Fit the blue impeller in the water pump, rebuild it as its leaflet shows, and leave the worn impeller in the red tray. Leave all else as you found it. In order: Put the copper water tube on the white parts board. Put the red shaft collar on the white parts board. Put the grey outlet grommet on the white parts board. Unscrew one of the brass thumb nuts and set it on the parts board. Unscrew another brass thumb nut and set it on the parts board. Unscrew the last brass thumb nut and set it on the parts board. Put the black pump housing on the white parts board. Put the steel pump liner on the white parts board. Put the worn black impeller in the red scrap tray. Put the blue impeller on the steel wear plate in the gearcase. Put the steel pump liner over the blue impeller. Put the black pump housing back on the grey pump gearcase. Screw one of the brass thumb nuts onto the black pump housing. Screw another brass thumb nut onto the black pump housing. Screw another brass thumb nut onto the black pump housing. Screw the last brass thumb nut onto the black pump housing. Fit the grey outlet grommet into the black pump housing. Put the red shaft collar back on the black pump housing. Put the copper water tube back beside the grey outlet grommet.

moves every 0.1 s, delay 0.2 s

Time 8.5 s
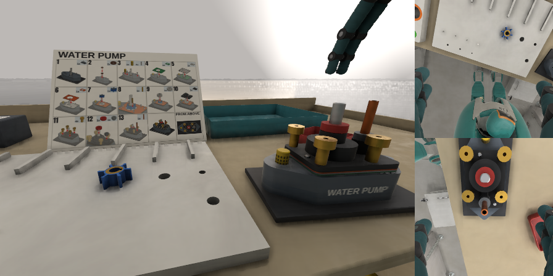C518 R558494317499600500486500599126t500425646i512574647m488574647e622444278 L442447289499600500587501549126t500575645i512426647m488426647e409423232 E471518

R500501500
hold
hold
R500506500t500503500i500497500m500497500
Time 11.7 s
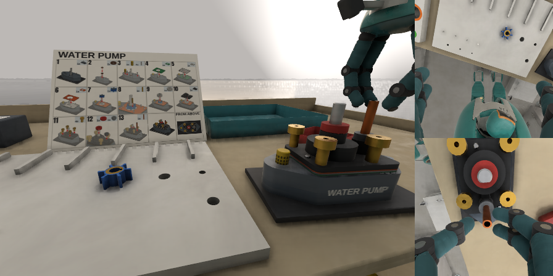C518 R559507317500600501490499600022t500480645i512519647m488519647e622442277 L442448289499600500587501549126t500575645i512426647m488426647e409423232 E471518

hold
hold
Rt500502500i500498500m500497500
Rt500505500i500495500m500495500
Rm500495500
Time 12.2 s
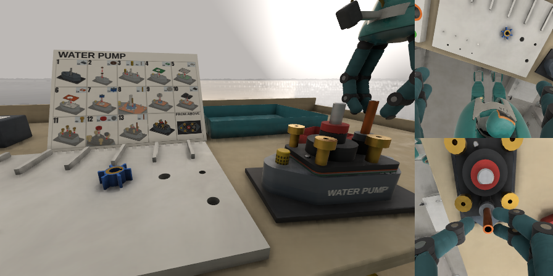C518 R559509317500600501490499600022t500480645i512519647m488519647e622443277 L442448289499600500587501549126t500575645i512426647m488426647e409423232 E471518

Rt500505500i500495500m500495500
Rt500505500i500495500m500495500
Rt500505500i500495500m500495500
Rt500505500i500495500m500495500
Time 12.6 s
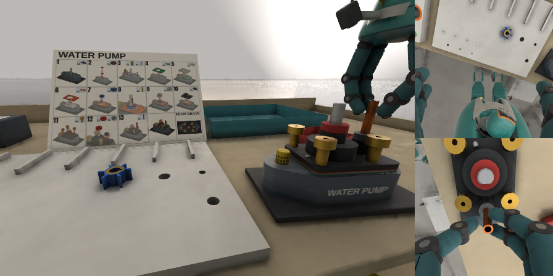C518 R559509317500600501490499600009t500486645i512512647m488512647e622443277 L442448289499600500587501549126t500575645i512426647m488426647e409423232 E471518

Rt500505500i500495500m500494500
Rt500500499i500494500m500499500
Rt500502499i500498499m500498499
Rt500503498i500498498m500498498
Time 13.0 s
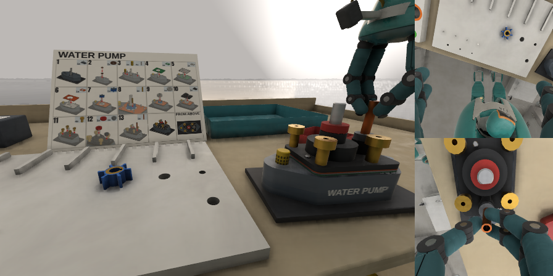C518 R559509317500600501490499600001t500490646i512509647m488508647e622442277 L442448289499600500587501549126t500575645i512426647m488426647e409423232 E471518

Rt500505498i500498498m500496498
Rt500504499m500497499
Rt500504499
hold
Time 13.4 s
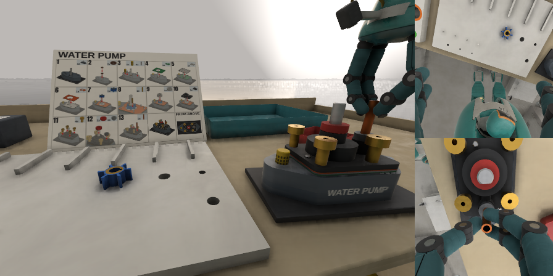C518 R559509317500600501490499600000t500490645i512508646m488508646e622443277 L442448289499600500587501549126t500575645i512426647m488426647e409423232 E471518

hold
hold
hold
R500488500 L498500497
R500476500 L495500493e494496490
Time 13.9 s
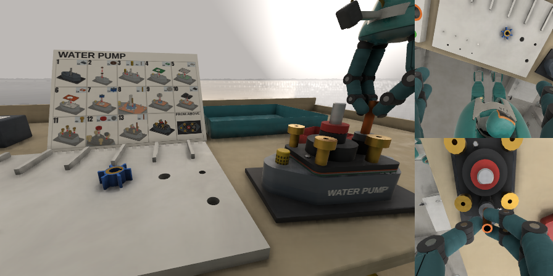C518 R559509317500600501490499600000t500491645i512508646m488508647e622443277 L442448289499600500587501549126t500575645i512426647m488426647e409423232 E471518

R497464501 L490500487e490492482
R491458501 L486500482e487491478
R474461503 L482501478e484491472
R458470505e470522553 L479500475e483490467
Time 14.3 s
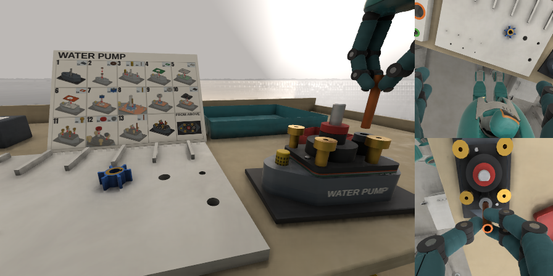C518 R558497317500600501490499600000t500491645i512508646m488508647e622442276 L439448285499600500587501549126t500575645i512426647m488426647e407421228 E471518

R447486506e460522557 L477499472e485489462
R442503506 L475500469e484494463
R443515505 L474500467
R444520505 L474499466
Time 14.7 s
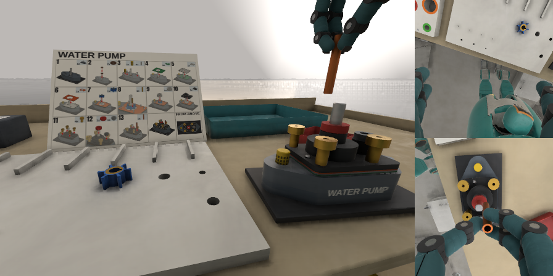C518 R539487319500600500490500599000t500491645i512508646m488508647e611450295 L430448273499600500587501549126t500575645i512426647m488426647e400417213 E471518

R446527505 L474501467
R448530505 L475500468
R451533504 L477499471
R454535504 L479499472
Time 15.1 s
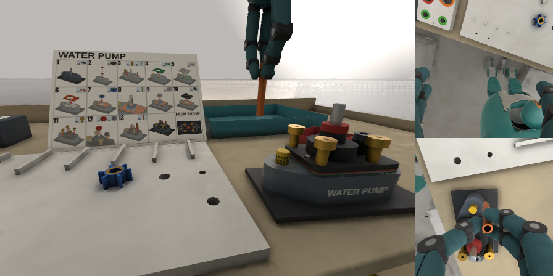C518 R514497321501600500490500600000t500491645i512508646m488508647e588459313 L418448258500600500587500549126t500575645i512426647m488426647e391420198 E471518

R463534504 L482500476
R473531503 L485500481e496504480
R484525502 L490500487
R493517500 L494500492
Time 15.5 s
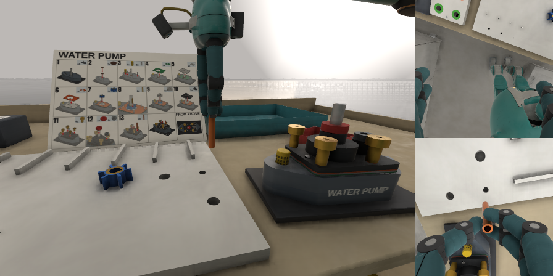C518 R495514323501600500490500600000t500491645i512508646m488508647e568470320 L409448246500600500587500549126t500575645i512426647m488426647e386424184 E471518

R498508500 L497500496
R500502500500499501500
hold
hold
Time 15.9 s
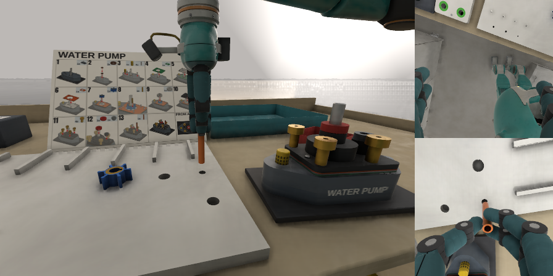C518 R493518323501600500490500600000t500491645i512508646m488508647e567472320 L407448244500600499587500549126t500575645i512426647m488426647e386425182 E471518

hold
R501502499501500500500
R501503498502500500500
R501504498
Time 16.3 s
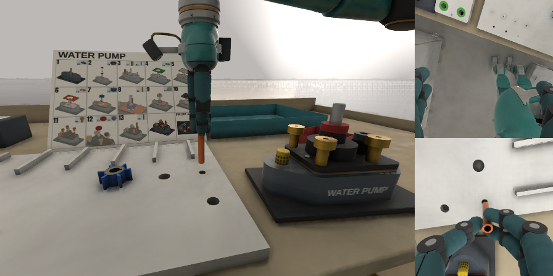C518 R493519323500600501489499599000t500491645i512508646m488508647e567472320 L407448244500600499587501549126t500575645i512426647m488426647e386425182 E471518

R500505499
R500505500
R500504500
R500505500
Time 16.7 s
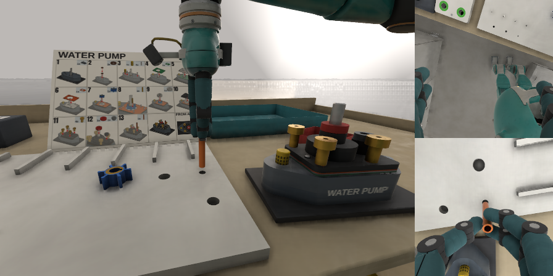C518 R493520322500600502489498599000t500491645i512508646m488508647e568473320 L407448244500600499587501549126t500575645i512426647m488426647e386425182 E471518

R500505500
R500505500
R500505500
R500505500
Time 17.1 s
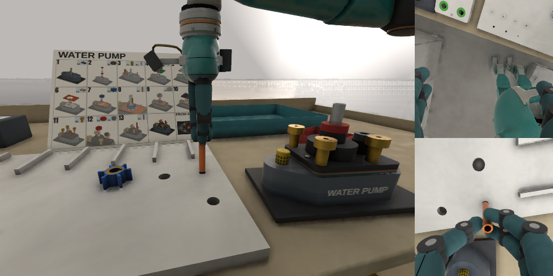C518 R493523322500600502489498599000t500491645i512508646m488508647e568474320 L407448244500600499587501549126t500575645i512426647m488426647e386425182 E471518

R500505500
R500505500
R500504500
hold
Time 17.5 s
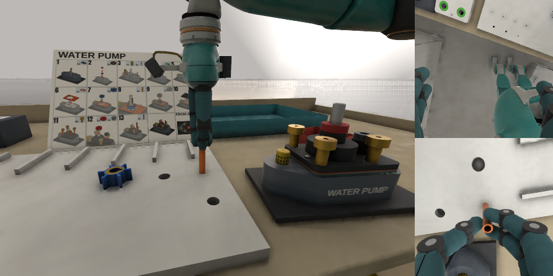C518 R493525322500600502489498599000t500491645i512508646m488508647e568476320 L407448244500600499587501549126t500575645i512426647m488426647e386425182 E471518

hold
hold
R500500500t500502499i500499499m500498499
Rt500497500i500504500m500504500
Rt500491500i500509500m500509500
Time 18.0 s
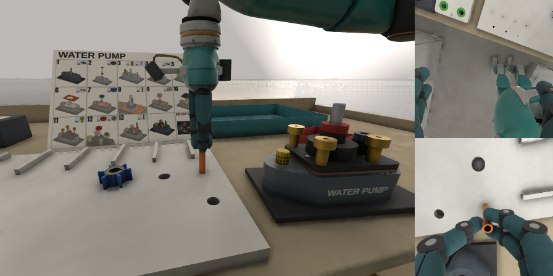C518 R493526322500600502489498599000t500491645i512508646m488508647e568476320 L407448244500600499587501549126t500575645i512426647m488426647e386425182 E471518

Rt500490500i500510500m500511500
Ri500509500m500510500
Ri500505500m500505500
Ri500502500m500501500
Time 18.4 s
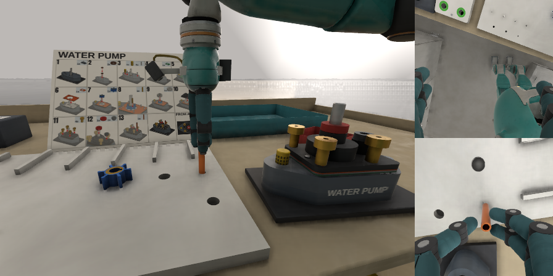C518 R493526322500600502489498599017t500482645i512516646m488516647e568476320 L407448244500600499587501549126t500575645i512426647m488426647e386425182 E471518

hold
hold
hold
hold
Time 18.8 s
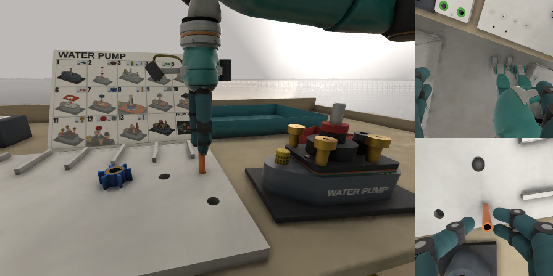C518 R493526322500600502489498599022t500480645i512519646m488519647e568476320 L407448244500600499587501549126t500575645i512426647m488426647e386425182 E471518

hold
hold
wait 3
R501489499t500491500i500509500m500509500
R504477499t500488500i500512500m500512500e503485500
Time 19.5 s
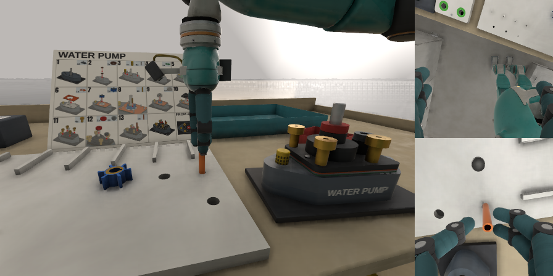C518 R493526322500600502489498599022t500480645i512519646m488519647e568476320 L407448244500600499587501549126t500575645i512426647m488426647e386425182 E471518

R516468498
R529466497
R542468495
R550473494
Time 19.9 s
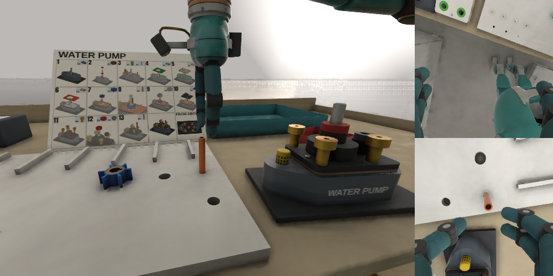C518 R498515322500600502489498599044t500469645i512530646m488530647e571470319 L407448244500600499587500549126t500575645i512426647m488426647e386425182 E471518

R555478493499501499500
R557482492
R557487492498500500500
R556492493
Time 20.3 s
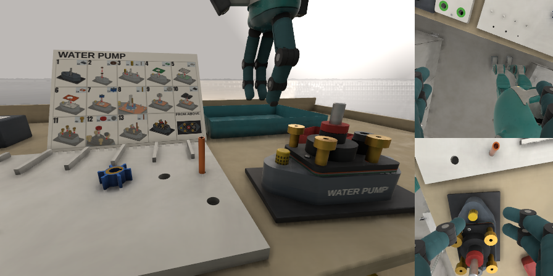C518 R524503318500600502490498599046t500468645i512531646m488531647e597460309 L407448244500600499587500549126t500575645i512426647m488426647e386425182 E471518

R546502494
R533512495499500499500
R517516498
R505515500
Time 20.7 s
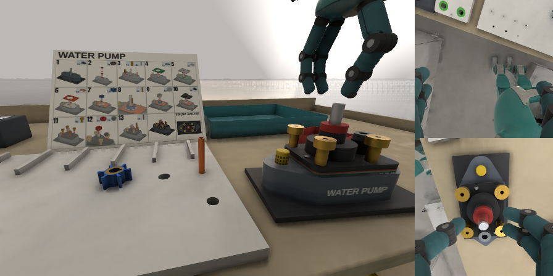C518 R543502316499600501490499599046t500468645i512531646m488531647e612453295 L407448244500600499587500549126t500575645i512426647m488426647e386425182 E471518

R500509500
R500503500
hold
hold
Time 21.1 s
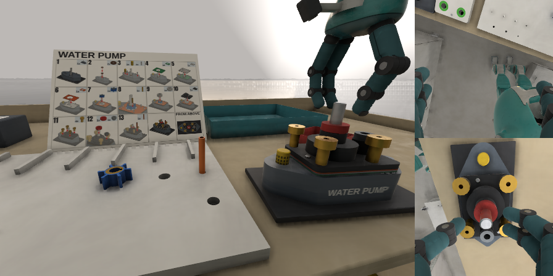C518 R545507316500600500490500599046t500468645i512531646m488531647e616451290 L407448244500600499587501549126t500575645i512426647m488426647e386425182 E471518

R500506500
R500512500
R500513500
R499511500
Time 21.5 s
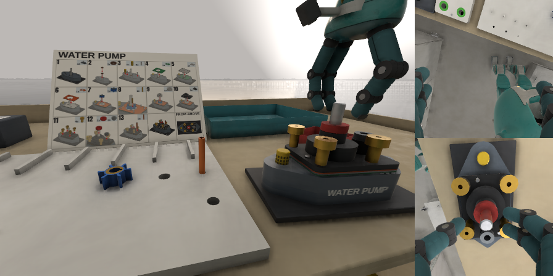C518 R545509316500600500490500599046t500468645i512531646m488531647e616451290 L407448244500600499587501549126t500575645i512426647m488426647e386425182 E471518

R500511500
R500509500
R500505500
R500502500
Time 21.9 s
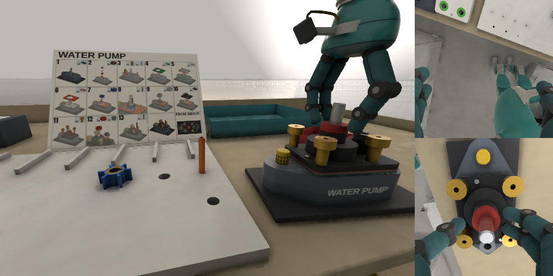C518 R545514316500600500490500600046t500468645i512531646m488531647e616453291 L407448244500600499587501549126t500575645i512426647m488426647e386425182 E471518

hold
hold
Rt500504500i500496500m500496500
Rt500512500i500488500m500488500
Rm500488500
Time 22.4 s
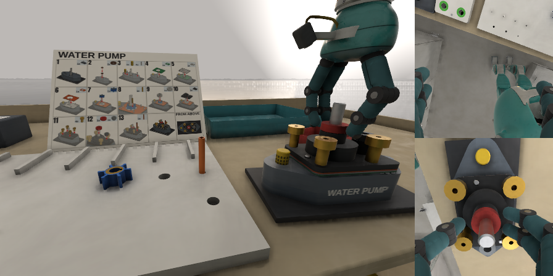C518 R545515316500600500490500599044t500469645i512531646m488530647e616453291 L407448244500600499587501549126t500575645i512426647m488426647e386425182 E471518

Rt500501500i500499500m500498500
Rt500505498i500497499m500496498
Rt500511496i500492497m500492497
Rt500514495i500489497m500489497
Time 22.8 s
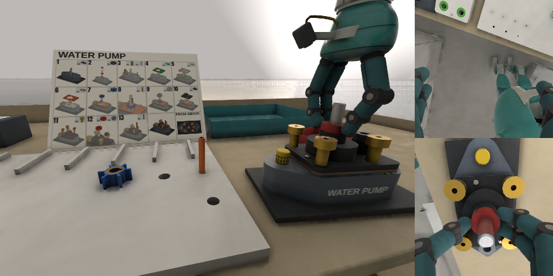C518 R545515316500600500490500599032t500475646i512524647m488524647e616453291 L407448244500600499587501549126t500575645i512426647m488426647e386425182 E471518

Rm500489497
Rt500514496i500489497m500488497
hold
Ri500489497
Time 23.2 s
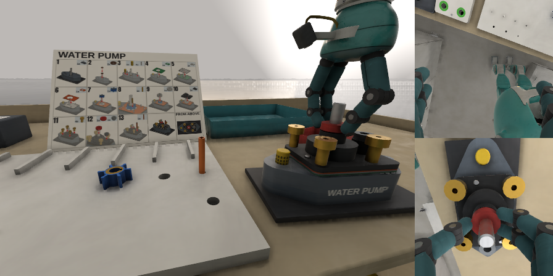C518 R545515316500600500490500599028t500478645i512523646m488523646e616453291 L407448244500600499587501549126t500575645i512426647m488426647e386425182 E471518

R500498500t500513495
R500488500
R499477500
R494470499
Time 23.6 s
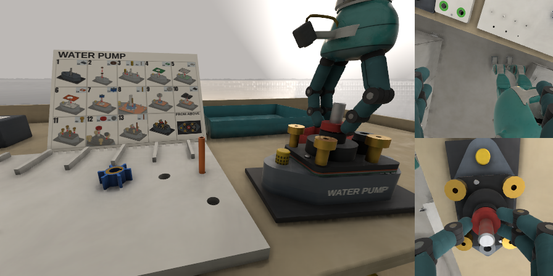C518 R545514316500600500490500599028t500478645i512523646m488523647e616453291 L407448244500600499587501549126t500575645i512426647m488426647e386425182 E471518

R487471498500497500500
R471488496500484500500m500487496e479511526
R460507494500469500500t500512496i500493498m500485495e468519535
R459516494499462500500t500510497i500495499m500487496e466523534
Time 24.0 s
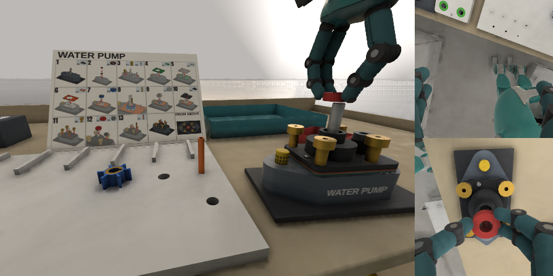C518 R541503315500600501485499599026t500479644i512520646m488524647e614452293 L407448244500600499587501549126t500575645i512426647m488426647e386425182 E471518

R463518495499460500500t500508498i500497500m500489497
R466519495500460501500
R466520494500460501500t500509497i500496499
R467521495500460501500i500497499
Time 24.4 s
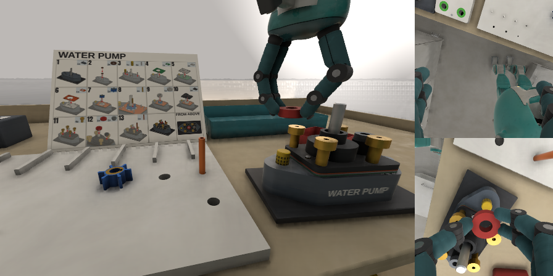C518 R522511312500600500428500569027t500478645i512520646m488524647e596464310 L407448244500600499587501549126t500575645i512426647m488426647e386425182 E471518

R467523495500460500500i500496499
R466527495500459500500t500511496i500495498m500487496
R466528495500461501500t500512496i500494498m500486496
R469530495500469501500t500511496i500495498m500487496
